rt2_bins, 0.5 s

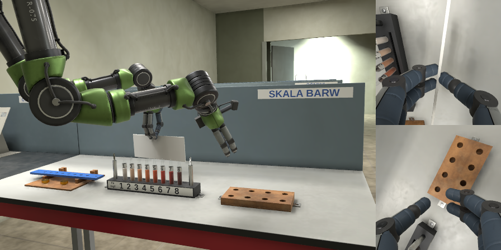R 596 -318 167, 49 -9 -87, -52 -83 -21, 21, tips 0 -20 145, 12 19 146, -12 19 147. L 608 59 170, -4 -3 -100, 96 27 -5, 0, tips 0 8 145, 12 -7 146, -12 -8 147. Base. Camera -157 -962 363, 67 73 -12, 73 -68 -4

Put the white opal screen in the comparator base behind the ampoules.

0 128 128 128 128 128 128 212 128 128 128 128 128 128 128 128 128 69 70 121 124 133 152 255 128 128 128 128 128 128 128 128 128 128 128 128
